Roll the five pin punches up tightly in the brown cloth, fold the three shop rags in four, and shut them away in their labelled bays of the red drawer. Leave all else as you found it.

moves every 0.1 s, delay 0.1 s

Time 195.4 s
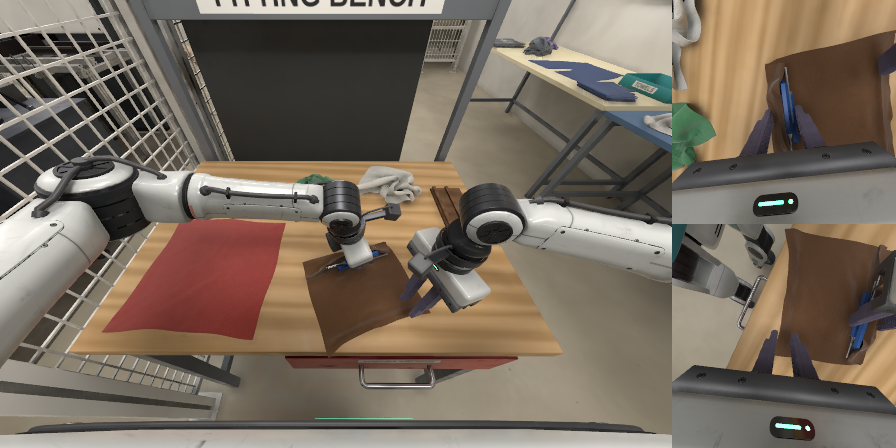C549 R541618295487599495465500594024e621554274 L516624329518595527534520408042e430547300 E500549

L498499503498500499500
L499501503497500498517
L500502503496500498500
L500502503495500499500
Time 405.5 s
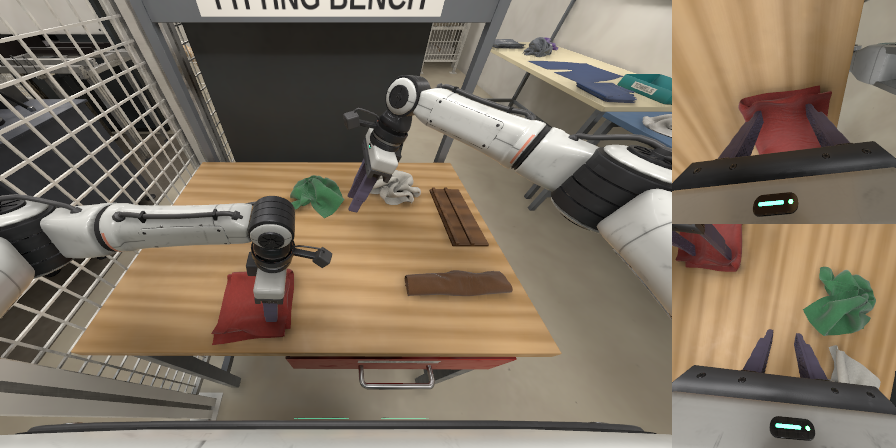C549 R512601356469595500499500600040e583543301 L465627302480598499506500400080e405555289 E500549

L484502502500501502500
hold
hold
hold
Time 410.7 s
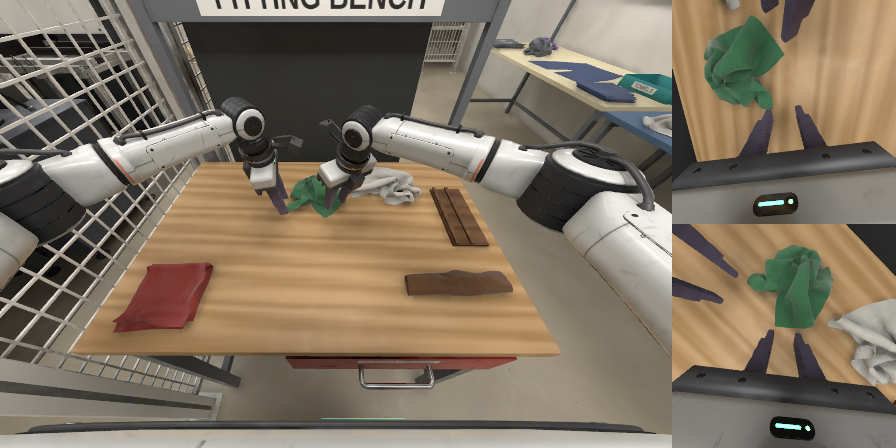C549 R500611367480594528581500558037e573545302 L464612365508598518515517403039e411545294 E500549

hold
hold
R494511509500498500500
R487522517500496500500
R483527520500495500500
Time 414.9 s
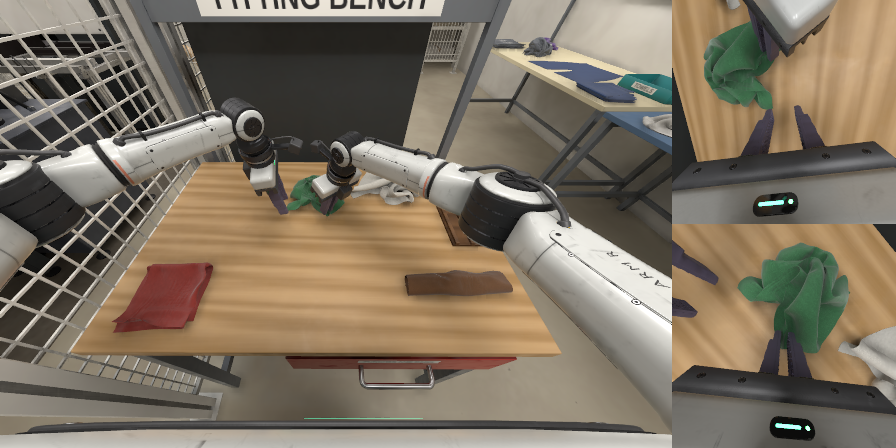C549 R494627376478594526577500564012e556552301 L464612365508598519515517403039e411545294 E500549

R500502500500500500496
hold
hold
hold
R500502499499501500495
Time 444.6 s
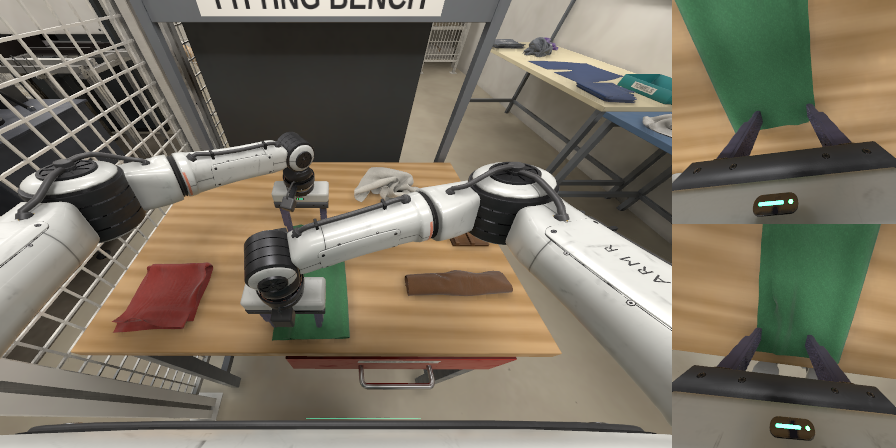C549 R482627290499600505600501501082e555549302 L481627353499600505400499499083e427548299 E500549

R504483506500493501500e507489502 L499483500499493500496
R508491511499487501493e515493502 L498492499498488500492
R511494514498484501500 L498497499498486499500
R511494514498484501496 L497497498498485499489
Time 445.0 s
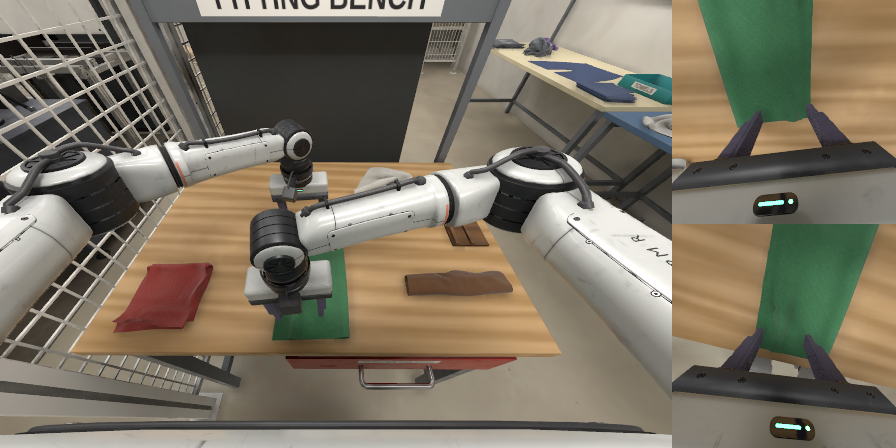C549 R484621293497600504599502515075e558544303 L480622353499600503401500487078e426545299 E500549

R511494513498484501500 L496496498498485499500
R511495513499484501495 L497496499498486499488
R511495514499484501500 L497497499498486499500
R510494514498484501497 L497497498498486499496
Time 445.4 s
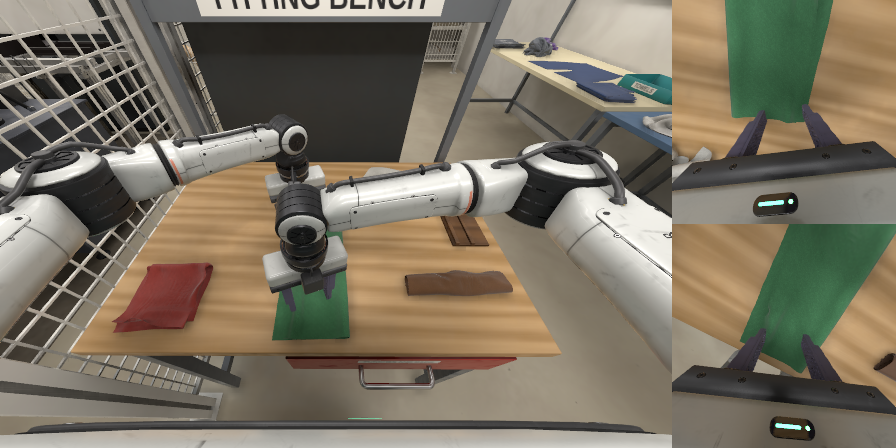C549 R489619299495600500592504539066e566543303 L479620352501600500406501465067e425545299 E500549

R510494514498484501500 L497497498498486499500
R511494513499484500496 L497497499498486499496
R511494513499484500500 L497497499498485499500
R511494514499484501496 L497497499497485499496
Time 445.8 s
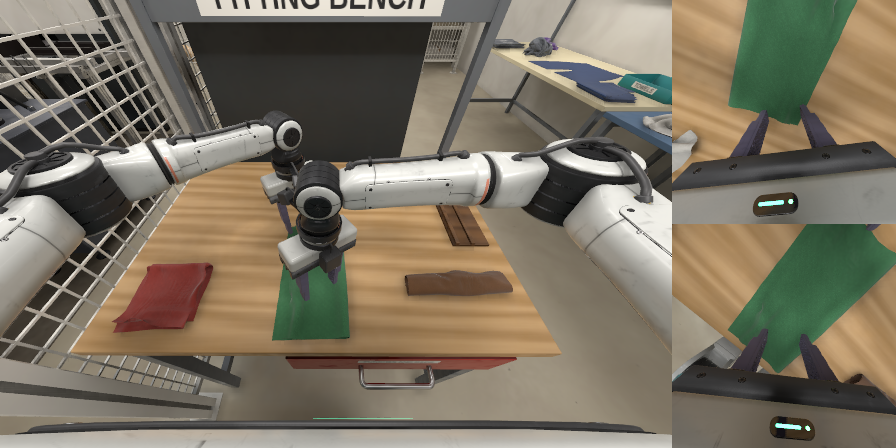C549 R493616305495600497579506560059e571542303 L477619351503600498417501445059e424545299 E500549

R512495513499484501500 L497496499497486499500
R511495515499484501497e508496499 L498496499498486499497
R506498522500484501500e503496500 L498499500499485499500e496498499
R503503529502485502500e500499500 L499501501499484498500
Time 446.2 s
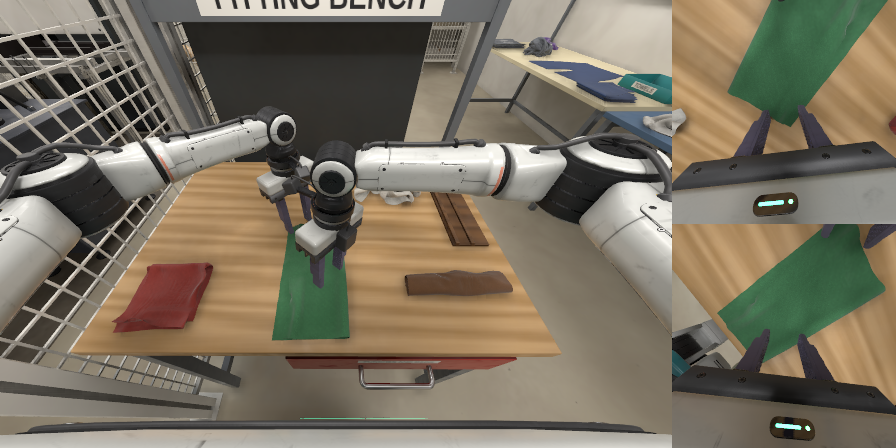C549 R498613312494600494562509578052e575541302 L476617351505600495431500427052e422545298 E500549

R501505532503486503500 L500501502499483498500
R501505533504486503495 L500501502499483498495
R501504533504485503500 L499502502499483498500
R501504533504485503500 L499502502499483498500
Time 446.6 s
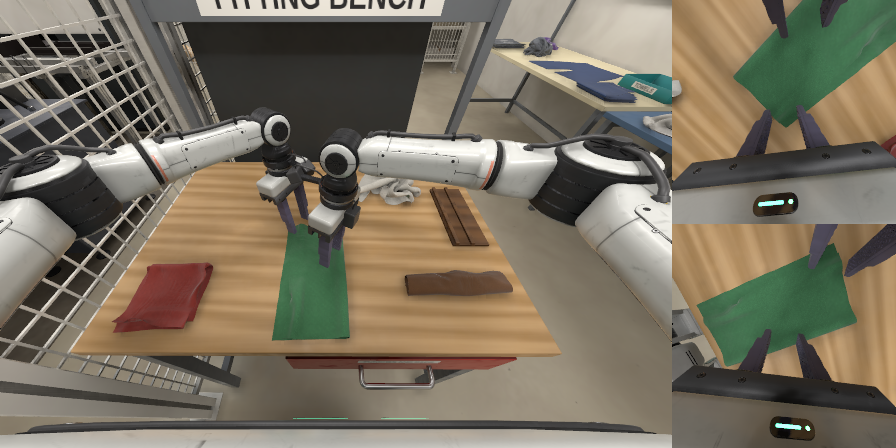C549 R499615326491600496543508590047e575541302 L476618352509599496453501412047e421545298 E500549

R500504533504485503500 L499501502499484497500
R501504533504485503495 L499501502499484497495
R501504533504485503500 L499501502499483498500e494499498
R501504533504485503500 L500501502499483498500
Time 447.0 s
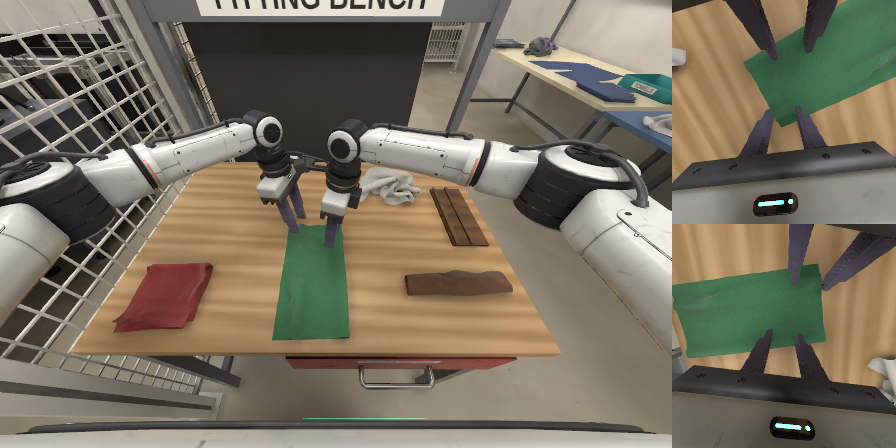C549 R499617341487599498520505598042e571544302 L475618352514599497477501403042e418547297 E500549

R501503533504486503500 L500501502499483498500
R500503530504487503500 L499502502500485498500
R500502518503491502500 L499501501500491499500
R500501506501497501497 L500500500500497500497
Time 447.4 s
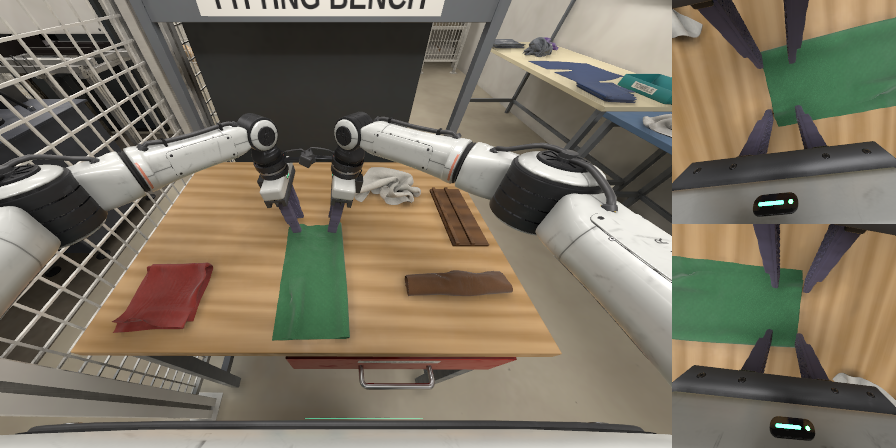C549 R499619354483599499500501600042e565546303 L475619353517598500500500400042e415547296 E500549

hold
hold
hold
hold
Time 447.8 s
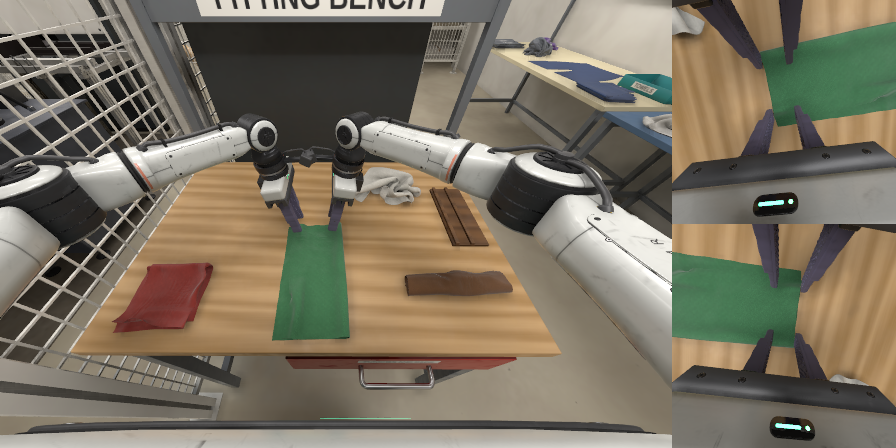C549 R499619355482598499499501600039e564546303 L475619353517599500502500400039e415547296 E500549

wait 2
R499514500 L501514498
R497526501e493510498 L502526497
R497522501 L502522498
R499509500 L501509500
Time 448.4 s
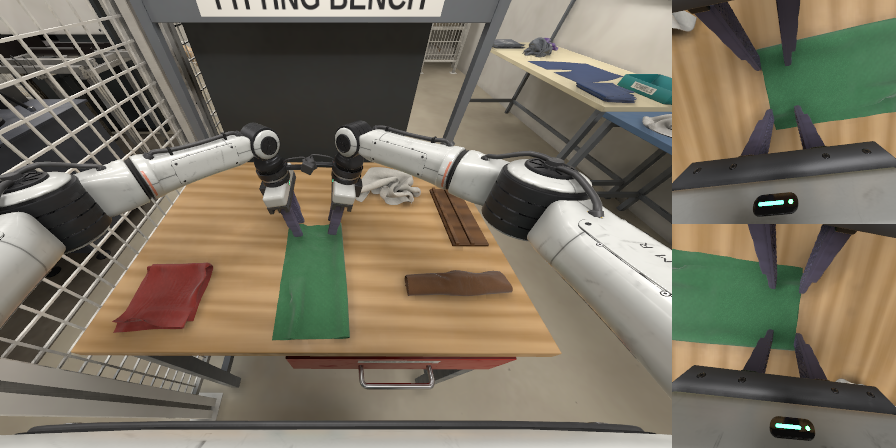C549 R498625355482598499499501600039e562548302 L476625353517599500501500400039e416550295 E500549

R500504499501500500497 L500504499
R501504500 L500504499500500500497
L500503500500500500508
hold
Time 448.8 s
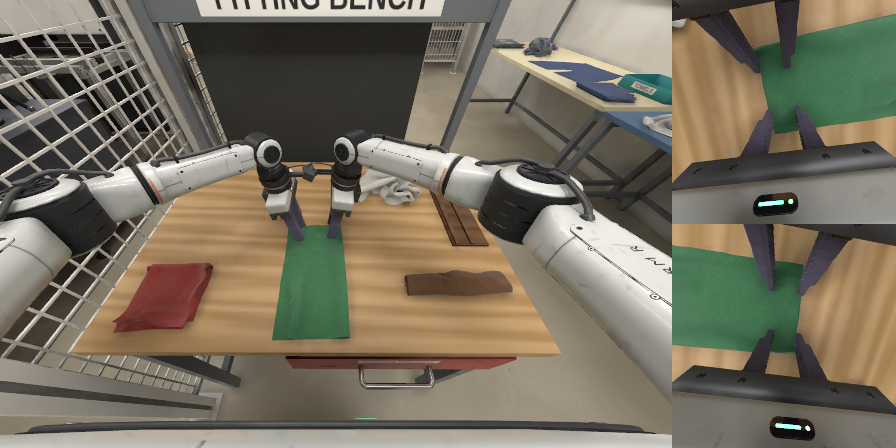C549 R498628355482598500499500600037e562550302 L476627352517599501501500400039e416552295 E500549

hold
hold
hold
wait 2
R500502500499500500496 L499502500499500500496
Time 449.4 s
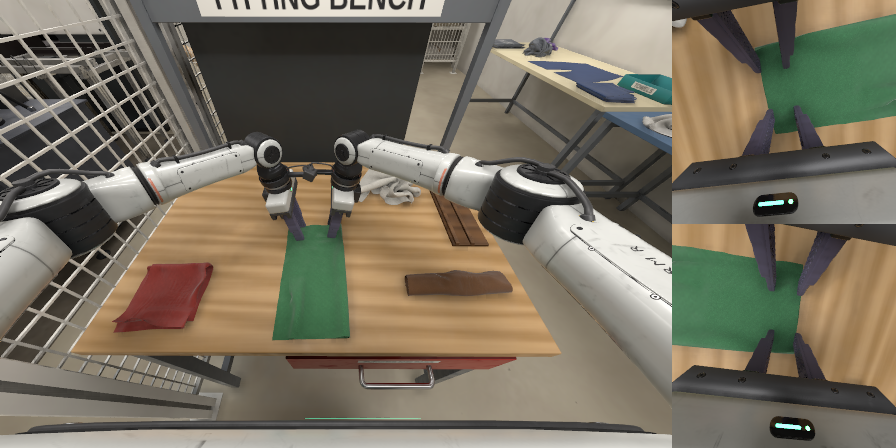C549 R498628355482598500499499600036e562550302 L476627353517599501501501400037e416552295 E500549

hold
hold
hold
hold
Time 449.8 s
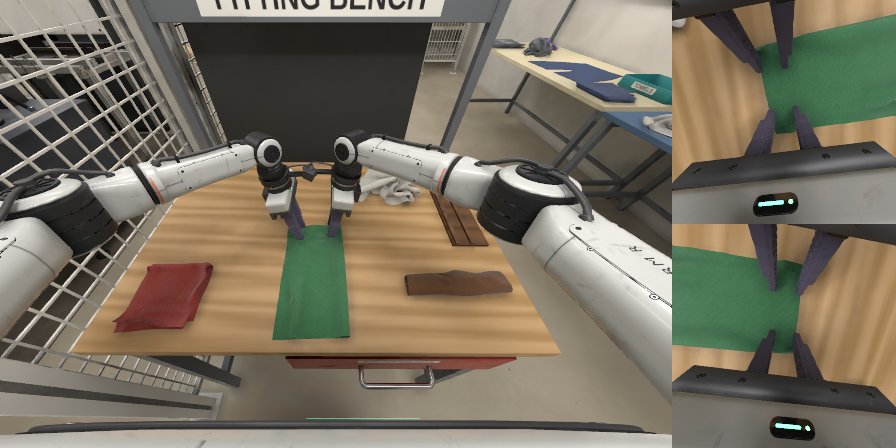C549 R498628355482598500499500600033e562550302 L476627353517598500501500400033e416552296 E500549

hold
R500502500500500500496 L500502500500500500495
hold
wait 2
R500502499499500500495 L499502499500500500496
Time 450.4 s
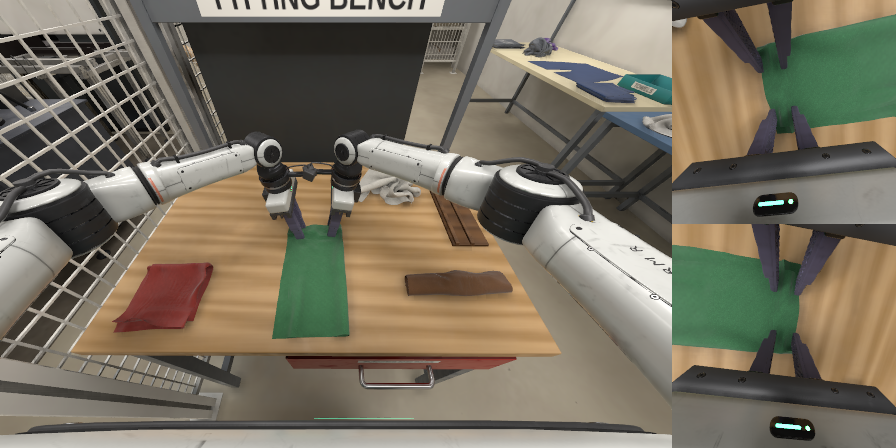C549 R498628355482598500499500600029e562550302 L476627353517598501501500400028e416552295 E500549

hold
hold
L500502500
R500502500500500500496 L500502500499500500496
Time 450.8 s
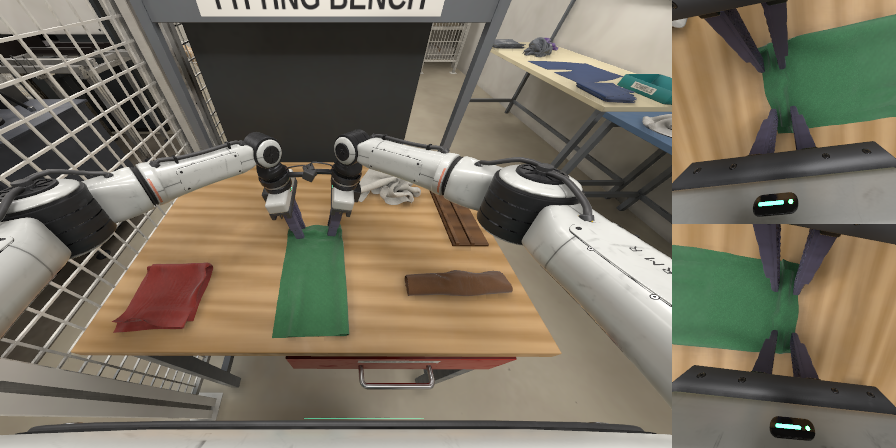C549 R498628355482598500499500600024e562550302 L476627353517598501501501400025e416552295 E500549

hold
hold
hold
R500502499499500500495 L499502500500500500495
hold
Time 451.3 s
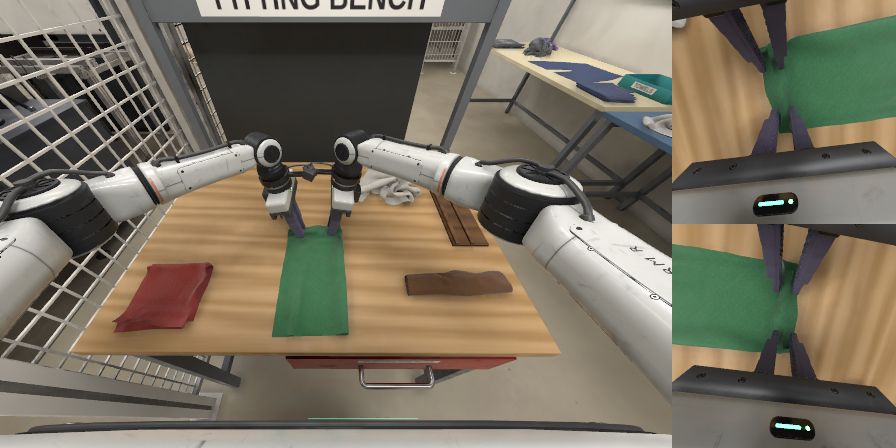C549 R498628355482598500499500600020e562550302 L476627353517598500501500400021e416552295 E500549

hold
hold
R500502500500500500496 L499502499499500500496
hold
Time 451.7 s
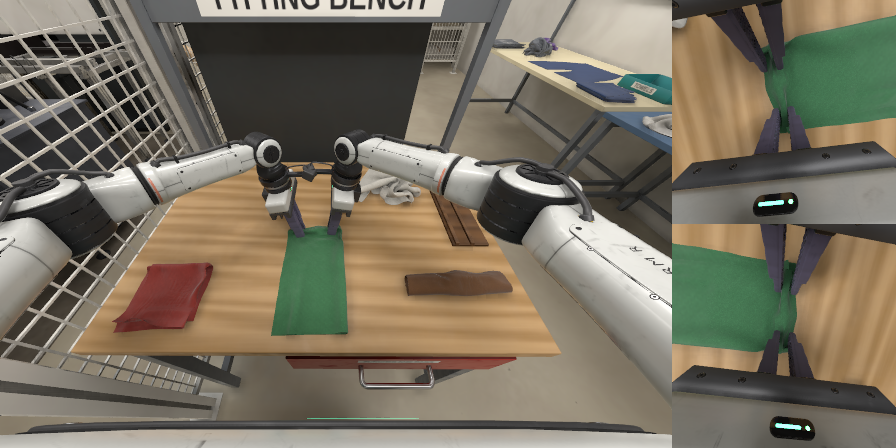C549 R498628355482598500499500600012e562550302 L476627353518598500501500400012e416552295 E500549

L500502500
hold
R500502500499500499497 L499502500500499500496
R500502499499500500505
R500502499500500500500
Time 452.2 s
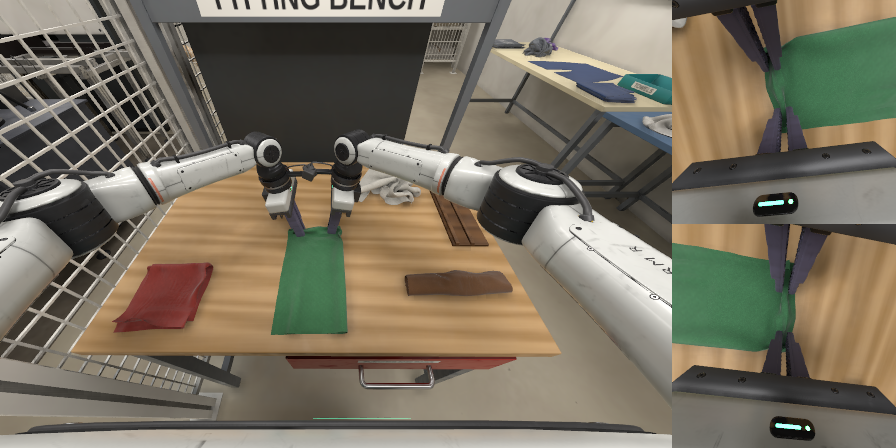C549 R498628355483598500499500600008e561550302 L476627353518598500502500400010e416552295 E500549

hold
hold
R500502500499500500490 L499502500500500501495
L500502500500500501495
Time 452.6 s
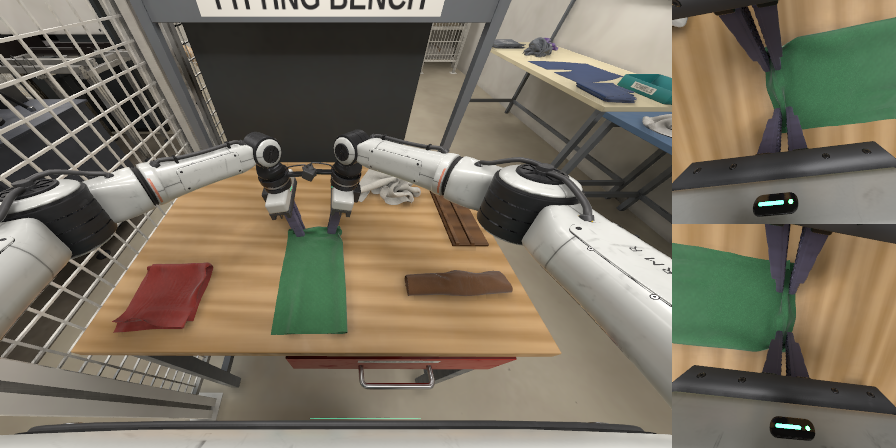C549 R498628355482598500499500600007e562550302 L476627353518598500502500400010e416552295 E500549

hold
hold
hold
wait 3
R500498498 L499499498
